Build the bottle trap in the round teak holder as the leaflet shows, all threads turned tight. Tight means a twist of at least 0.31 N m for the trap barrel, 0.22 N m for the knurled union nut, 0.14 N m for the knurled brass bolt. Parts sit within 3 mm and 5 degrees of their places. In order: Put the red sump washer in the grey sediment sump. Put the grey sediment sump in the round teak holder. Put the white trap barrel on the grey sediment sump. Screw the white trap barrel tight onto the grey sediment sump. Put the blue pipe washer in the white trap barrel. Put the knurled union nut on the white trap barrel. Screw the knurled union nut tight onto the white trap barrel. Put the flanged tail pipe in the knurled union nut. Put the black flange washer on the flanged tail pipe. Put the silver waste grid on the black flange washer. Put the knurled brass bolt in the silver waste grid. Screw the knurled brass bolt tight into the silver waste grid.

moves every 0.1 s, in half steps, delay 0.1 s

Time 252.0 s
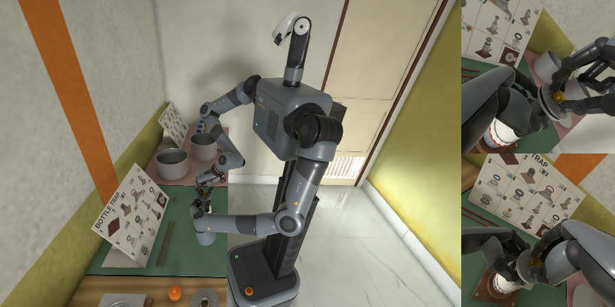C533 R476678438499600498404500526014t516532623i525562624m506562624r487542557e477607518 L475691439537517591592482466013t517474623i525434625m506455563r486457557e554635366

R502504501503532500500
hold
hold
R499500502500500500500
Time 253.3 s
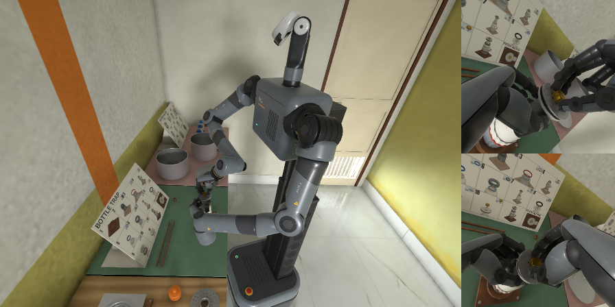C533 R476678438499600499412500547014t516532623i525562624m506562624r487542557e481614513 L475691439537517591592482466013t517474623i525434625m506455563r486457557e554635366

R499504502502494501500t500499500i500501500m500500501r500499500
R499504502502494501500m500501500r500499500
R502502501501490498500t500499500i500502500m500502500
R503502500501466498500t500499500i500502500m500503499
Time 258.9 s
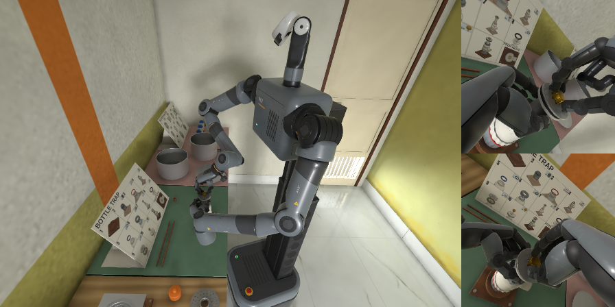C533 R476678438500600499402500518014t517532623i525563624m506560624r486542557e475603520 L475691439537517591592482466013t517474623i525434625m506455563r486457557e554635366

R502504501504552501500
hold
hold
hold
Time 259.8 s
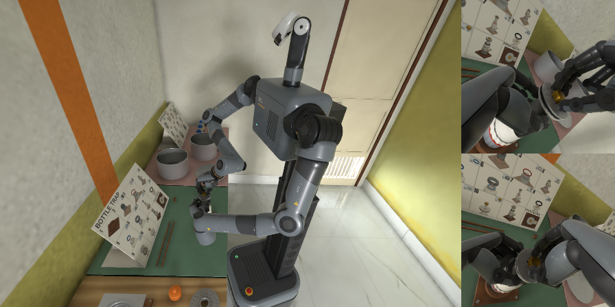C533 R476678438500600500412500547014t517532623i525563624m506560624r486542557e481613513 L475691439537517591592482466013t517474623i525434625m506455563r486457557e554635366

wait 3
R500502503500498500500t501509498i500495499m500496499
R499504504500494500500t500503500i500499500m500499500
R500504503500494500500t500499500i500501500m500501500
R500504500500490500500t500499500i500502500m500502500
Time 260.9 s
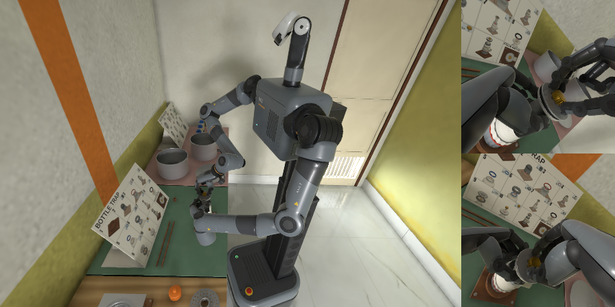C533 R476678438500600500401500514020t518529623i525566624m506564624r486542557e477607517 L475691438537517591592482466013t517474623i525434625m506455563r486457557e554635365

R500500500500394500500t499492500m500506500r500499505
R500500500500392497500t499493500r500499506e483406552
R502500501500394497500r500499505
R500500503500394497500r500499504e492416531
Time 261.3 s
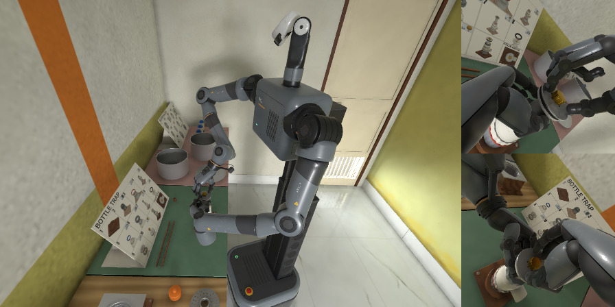C533 R476678438499600501420500440034t517520623i526571624m506571624r487541563e472589528 L475691438537517591592482466013t517474623i525434625m506455563r486457557e554635365

R500500503500394497500t500502500i500501500
R500500503500394497500t500503500r500500501
R502500501500394497500
R500498500500392497500t500502500
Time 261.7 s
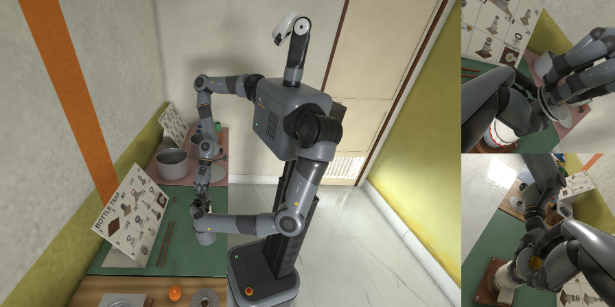C533 R476678438499600500486500401034t516521623i526571624m506571624r487540566e470574530 L475691438537517591592482466013t516474623i525435625m506455563r486457557e554635365

R500498500500394497500e467460430
R497498500500394497500
R499500502502394497500
R499498502501394498500
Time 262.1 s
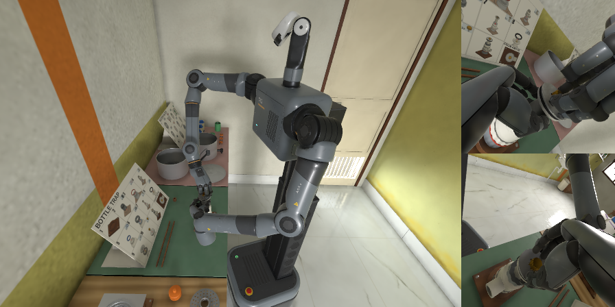C533 R476678438499600499561500421033t517522623i526571624m506571624r487540566e463566517 L475691438537517591592482466013t517474623i525435625m506455563r486457557e554635365

R497498500501392498500t501504500i500498500m500498500r500500499
R498498499503394500500t500500501i500499500m500500501r500500501
R500498497503394500500t500499500e497512410
R498498499503394500500t500498500i500501500m500501500r500500501
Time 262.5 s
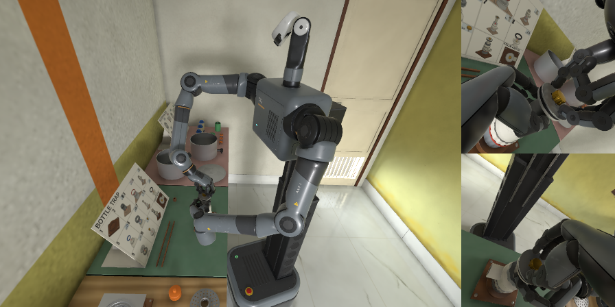C533 R476678438500600499599500488030t517524624i526570624m506570625r487540566e459565497 L475691438537517591592482466013t517474623i525435625m506455563r486457557e555635365

R500500500503402500500
R498498499503416500500
R498498499503450500500
hold
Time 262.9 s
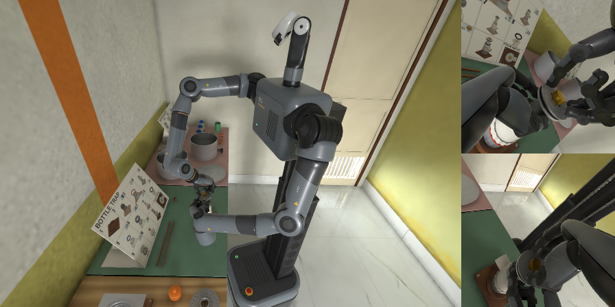C533 R476678437500600499586500551032t517522623i526571624m506571624r487540567e460567481 L475691438537517591592482466013t517474623i525435625m506455563r486457557e554635366

R500500503500496500500
hold
R500500500
hold
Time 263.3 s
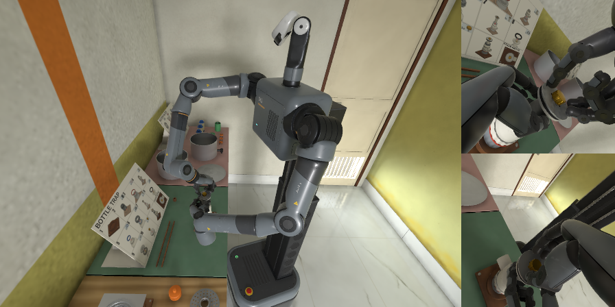C533 R476678438501600500584500554032t517522623i526571624m506571624r487540567e461567479 L475691439537517591592482466013t517474623i525435625m506455563r486457557e554635366

Rt500503500i500498500m500497500
R501500498500504500500t500508500i499493500m500492500
R500500500500506500500t500512500i499489500m500488500
R500500503500506500500t500510500i499489500m500493500
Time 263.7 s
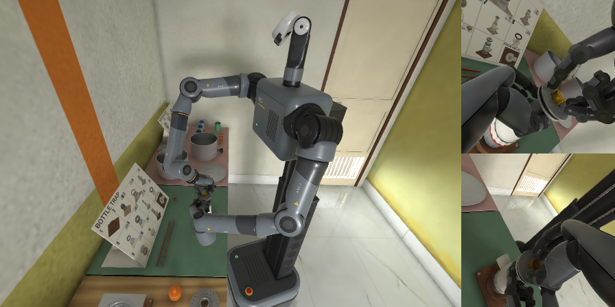C533 R476678437501600500585500553023t517527624i525567625m506566625r487540567e461567479 L475691438537517591592482466013t517474623i525435625m506455563r486457557e554635366

R502500501500512500500t500502499i500501500m500500499r500500499
R502500501500536500500t501507497i500501499m500499498r500500497
R502500501500564500500t502513495i500499498m500495497
R503500502500586500500i500496498r500500497
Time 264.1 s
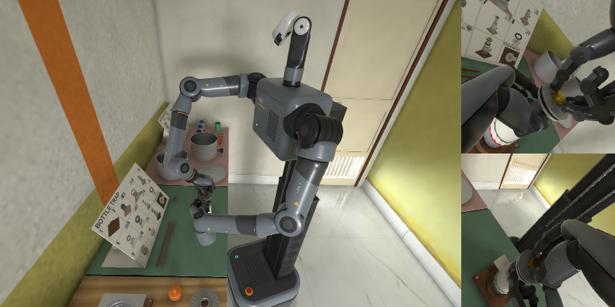C533 R476678437500600500594500535016t517531623i525563624m506563624r487540565e460567482 L475691438537517591592482466013t516474623i525435625m506455563r486457557e554635366

R503500502498602499500t502513497i500494499m500493498r500500497
R504500501498608499500t501512497r500500497
R503500500498608499500r500500497
R504500498499610502500r500500497
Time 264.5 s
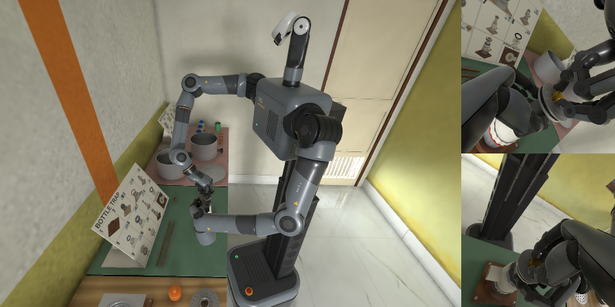C533 R476678438500600500592499462014t517532623i525562624m506562624r487540561e460568501 L475691438537517591592482466013t516474623i525435625m506455563r486457557e554635366

R502500497499608502500t502513496
R502500497497610500500r500501497
R502500497497608500500
R501500498497610500500
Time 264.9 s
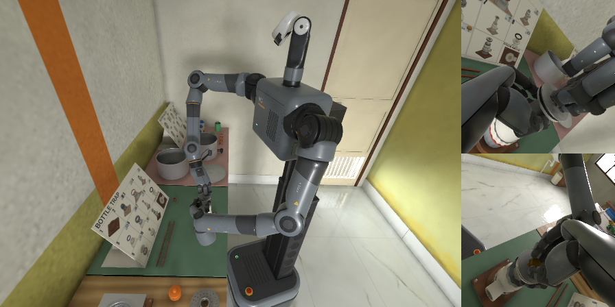C533 R476678437500600499535499407014t516532623i525562624m506562624r487541558e464568520 L475691438537517591592482466013t516474623i525435625m506455563r486457557e554635365

R498500499497610500500r500501499
R497502500500610500500
R498504503502608501500
R498504503502610501500t502514496i500494498m500492497r500501500
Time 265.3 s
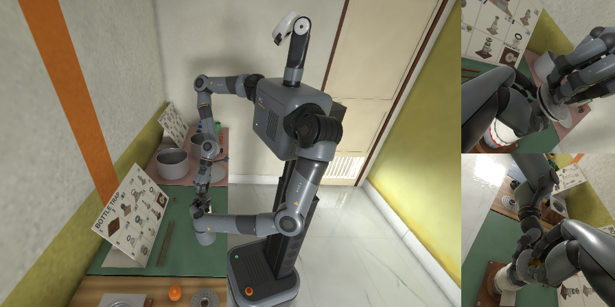C533 R476678437500600499456499410014t517532623i525562624m506562624r487542557e470575530 L475691438537517591592482466013t516474623i525435625m506455563r486457557e554635365

R497504500500608503500e509582474
R497504500500600503500
R497504500502586501500e510574457
R499504502503554502500
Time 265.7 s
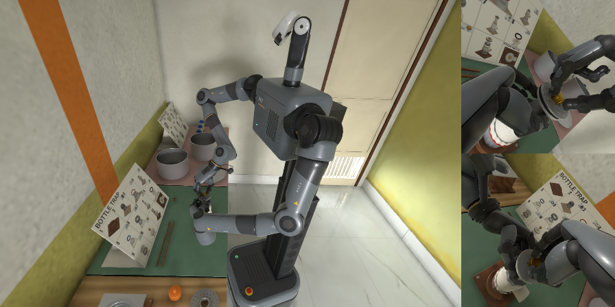C533 R476678438500600498406499465013t517532623i525561624m506562624r486543557e472591527 L475691439537517591592482466012t517474623i525434625m506455563r486457557e554635366

hold
hold
hold
R500500500500500500500
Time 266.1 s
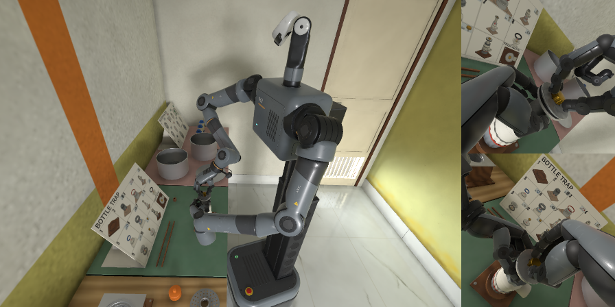C533 R476678438499600500402499480013t517532623i525561624m506561624r486543557e473597523 L475691439537517591592482466012t517474623i525434625m506455563r486457557e554635366

hold
hold
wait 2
R500500500
hold
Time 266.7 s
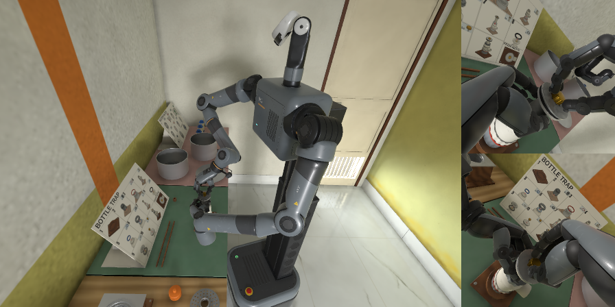C533 R476677438499600499402499480013t517532623i525561624m506562624r486543557e473597523 L475691439537517591592482466012t517474623i525434625m506455563r486457557e554635366

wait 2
Rt501511497i500496499m500495498
R499502502t500504499i500498499m500498499
R498504503t500499500i500501500m500501500
Rt500499500i500501500m500501500
Rt500499500i500502500m500502500
Rt500498500i500503500m500503500
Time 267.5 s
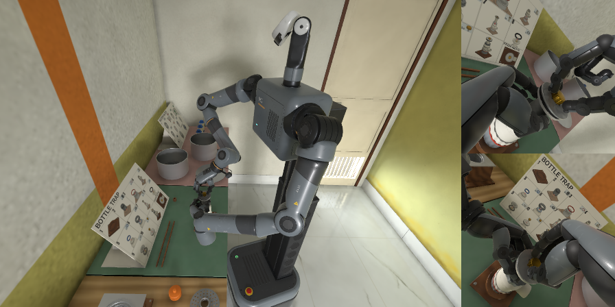C533 R476678438499600499402499480017t517530623i525563624m506563624r486543557e473597523 L475691439537517591592482466012t517474623i525434625m506455563r486457557e554635366

Rt500495500i501506500m500506500r500499501
Rt500489500i501510500m500510500r500499505
Rt499488500r500499505
Rt499489500i500505501r500499505
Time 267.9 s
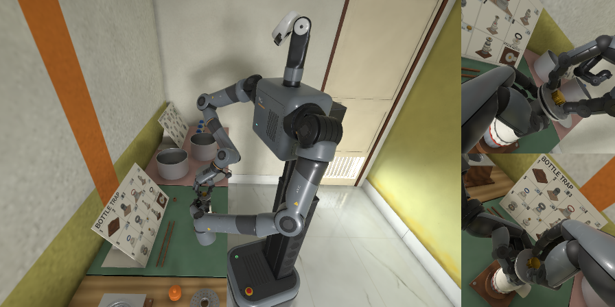C533 R476678438499600500402499480027t517525623i526569624m506569624r487542558e473597523 L475691438537517591592482466012t517474623i525434625m506455563r486457557e554635365

Rr500499505
Rt500499500r500499504
Rt500503500r500499503
Rt501504500
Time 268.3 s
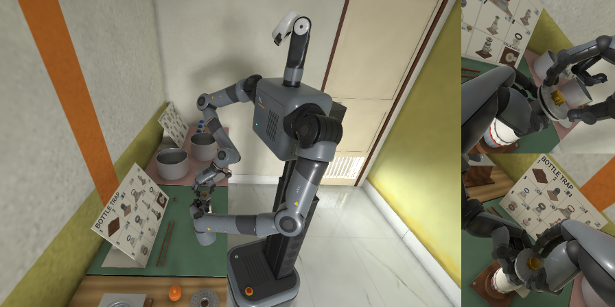C533 R476678438499600500402499480043t516515623i526574625m506574624r487540565e473597523 L475691438537517591592482466012t517474623i525434625m506455563r486457557e554635365

R498498499r500500501
R498492499t500502500i500500499
R500486500
R500490500
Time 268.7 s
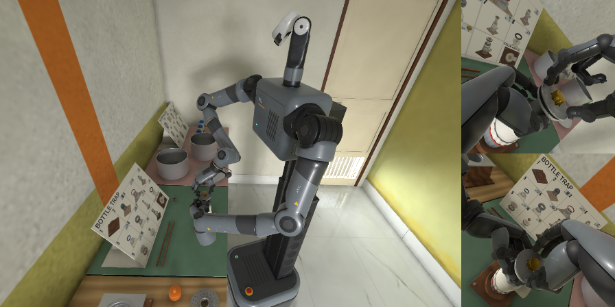C533 R475677438499600499402499480039t517519623i526574625m506574624r487540567e473596523 L475691438537517591592482466012t517474623i525434625m506455563r486457557e554635365

R500496500
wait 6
Rt500499500i500502501m500499500
Rt500492501i501509502m500491496
Rt500481501i502518502m500479481
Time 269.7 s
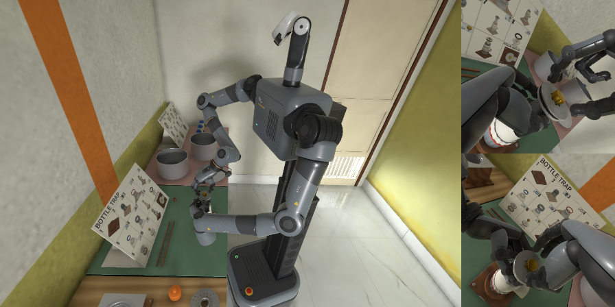C533 R475676438499600500402499480039t517519623i526574624m506574624r487540567e473596524 L475691438537517591592482466012t517474623i525434625m506455563r486457557e554635365

Rt500473499i502526499m500472462
Rt501478498m500480458
Rt500485497i501513497m500492473
Rm500499489
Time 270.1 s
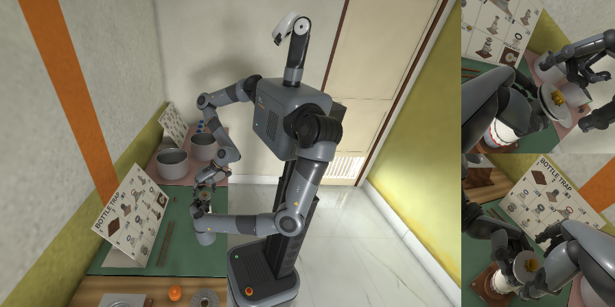C533 R475676438499600500402499480062t517495623i528600625m506545588r487540567e473596524 L475691438537517591592482466012t517474623i525434625m506455563r486457557e554635365

Rm500500496
Ri500501500
Rt500499500
hold
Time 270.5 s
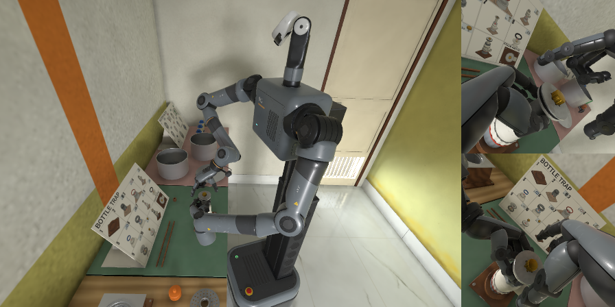C533 R475676438499600500402499480071t517488622i529606623m506544575r487540567e473596524 L475691438537517591592482466012t517474623i525434625m506455563r486457557e554635365

R499500502500494500500t500511502i499491502
R499500502500468500500t500516501i498486501
R498500499500442500500t500517496i498485499e491448528
R496500499500420500500t500513491i499489495
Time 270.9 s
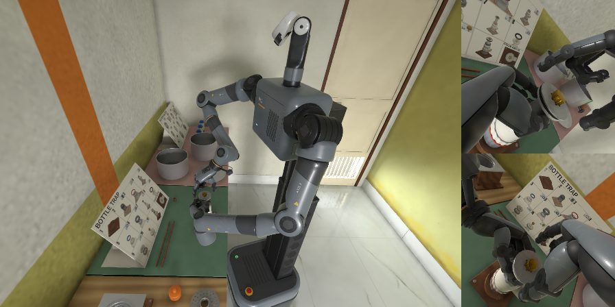C533 R475676438499600500406499465053t517499623i528594625m506544575r487540567e473594525 L475691438537517591592482466012t517474623i525434625m506455563r486457557e554635365

R496500499500406500500t500513486i499489488e493424532
R497498500501402498500t500512489i499488486
R498498499500402497500t500511493i499490490
R498498499500400497500t500508497i499491495e482436487
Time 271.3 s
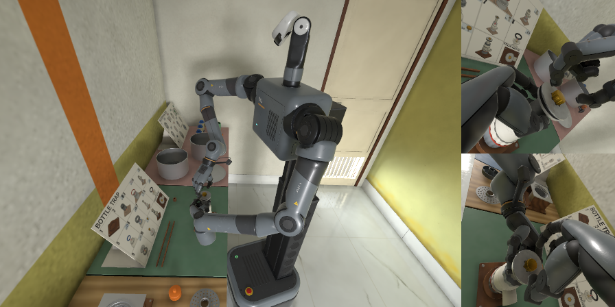C533 R475676438499600500449500414028t517516609i527578612m506544575r487540567e471579531 L475691438537517591592482466012t517474623i525434625m506455563r486457557e554635365

R500498500500400497500t501502498i500498498m500500499
R501498498500402497500t501502500i500497500m500500499
R502500497501402498500t500499500i500498500
R502498497501408498500t500503499i500494498m500500498r500500498
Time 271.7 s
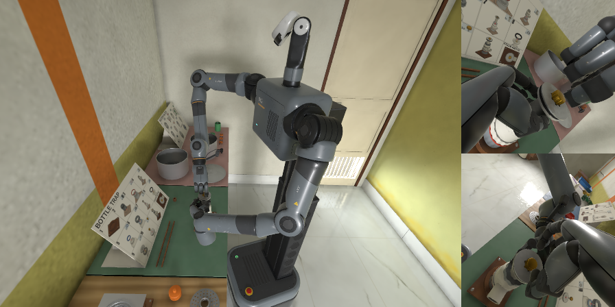C533 R475676437499600499520500402021t518521608i526572609m506544574r487540567e467568525 L475691438537517591592482466012t517474623i525434625m506455563r486457557e554635365

R501498498501424498500t499500500i500498500m500500501r500500501
R500498500501456498500t500501500i500498500m500500501r500501500
Rt500504499i499496499m500500499r500500498
R502500501501498498500t500501500i500501500m500500501r500499500
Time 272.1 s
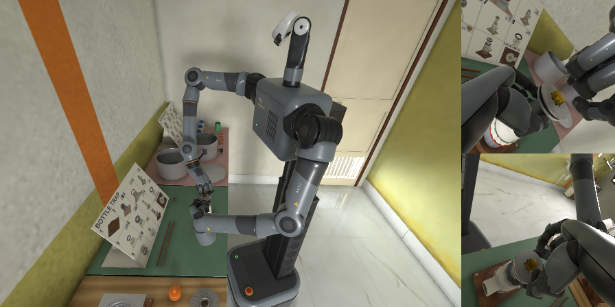C533 R475676437499600500561500421018t517522607i526569609m506544575r487541567e462563513 L475691438537517591592482466012t517474623i525434625m506455563r486457557e554635365

R502500501m500500501r500499501
Rt500498501m500500501
hold
R501508498
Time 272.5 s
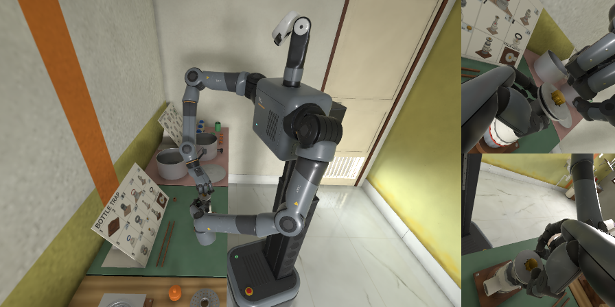C533 R476676437500600500561500421017t517523607i526570608m506544575r487540567e462563513 L475691438537517591592482466012t517474623i525434625m506455563r486457557e554635365

R500514500
R500516500
R500516500
R500514500
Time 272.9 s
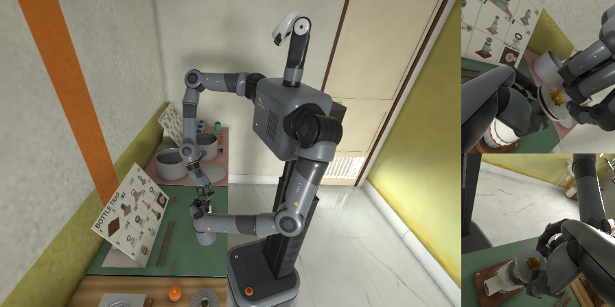C533 R476679437500600500561500421018t517523608i526570609m506544575r487540567e462565512 L475691438537517591592482466012t517474623i525434625m506455563r486457557e554635365

R500510500
hold
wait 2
Lt502482495i498520493m500500501
Lt504474491i498528488r500501500
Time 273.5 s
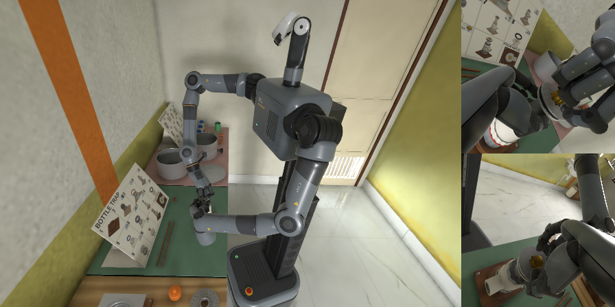C533 R476681437500600500561500421018t517523608i526570609m506544575r487540567e462567512 L475691438537517591592482466012t517474623i525434625m506455563r486457557e554635365

Lt504473490
Lt505472490i498528488
hold
Lm500500499r500499500
Rt500503500i500498500
R499500494t500505500i500496500
R500500490500502500500i500496500
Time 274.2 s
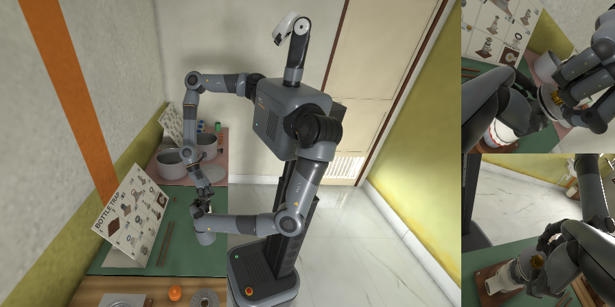C533 R476681437500600500561500421017t517523608i526570609m506544575r487540567e462567512 L475691438537517591592482466011t516473623i525436625m506455563r486457556e554635365

Ri500496500
R501500498500504500500i500496500
Rt500497500i500496500
R500500500500506500500i500496500
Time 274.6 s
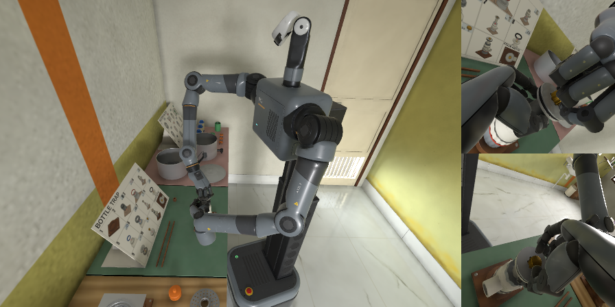C533 R476681436500600500560500420011t517527608i526564609m506544575r487540567e461567511 L475691438537517591592482466011t516473623i525436625m506455563r486457557e554635365

R500500500500526500500t500497500i500496500
R500500500500546500500i500496500
R502500501500556500500i500496500
R502500501497558500500i500496500
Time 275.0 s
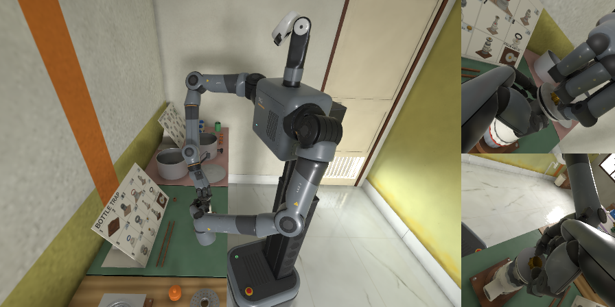C533 R476681436500600500544500410011t517524608i525559609m506544575r487540567e463568516 L475691438537517591592482466011t516473623i525436625m506455563r486457557e554635365

R502500501497558500500t500503499i500499499
R502500501500558500500t501509497i500494496m500500498r500501498
R500500500500558500500t501515495i499489493m500500497r500500497
R501500498500554500500t503516494i499486491m500500497e521534528
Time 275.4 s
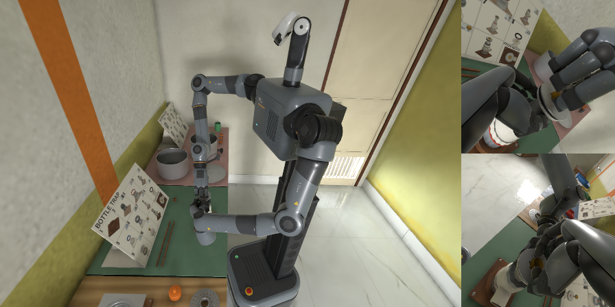C533 R476681436501600499501499400009t517526607i525558609m506544574r487540566e468574526 L475691439537517591592482466011t516473623i525436625m506455563r486457557e554635365

R501500498499532502500t504516493i499483489m500500497r500500497
R501502498499512502500m500500497r500500497
Rm500500497r500500497
Rm500500497r500500497
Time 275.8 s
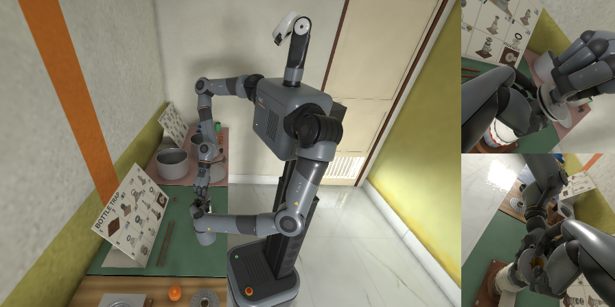C533 R476680436500600499475499403007t515528608i525559609m506544570r487540563e471578530 L475691438537517591592482466011t516473623i525436625m506455563r486457557e554635365

R500502497500500500500
R500502497500512500500m500500497r500501497
R498502499500524500500
R500502500500530500500i499483488m500500497r500501498
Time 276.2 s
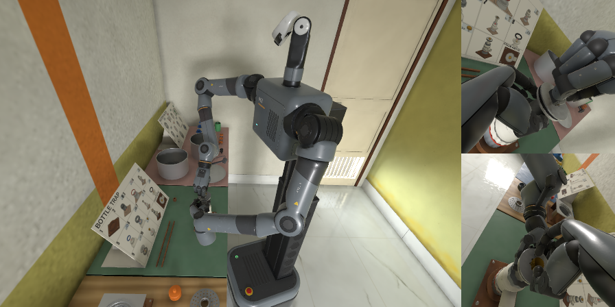C533 R476680436500600499471499404007t515528608i525559609m506544567r487540559e471579531 L475691438537517591592482466011t516473623i525436625m506455563r486457557e554635365

R501502498500532500500e506520502
R500502497500532500500
R500502497500530500500t506515492m500501499r500501499
R500502497500518500500
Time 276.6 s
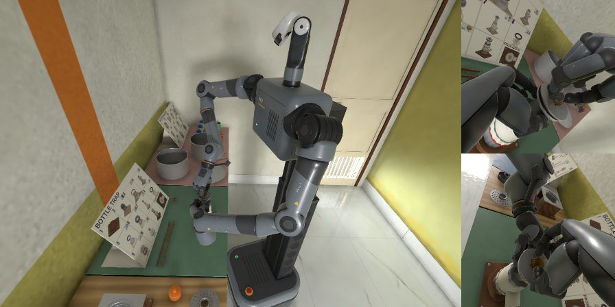C533 R476680436501600499450500413007t514528608i525559609m506544564r487541557e472583532 L475691438537517591592482466011t516473623i525436625m506455563r486457557e554635365

hold
R500502500
hold
R500502500500502500500
R498502499500514500500
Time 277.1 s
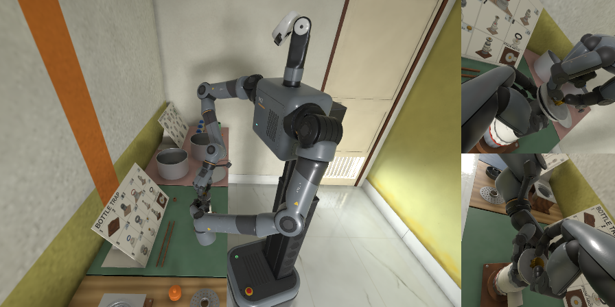C533 R476680436501600499443500418007t515528608i525559609m506545564r486542557e473584532 L475691438537517591592482466011t516473623i525436625m506455563r486457557e554635365

R500502497500526500500
R501502498500530500500
R500502500499532502500e503522492
R498502499499532502500
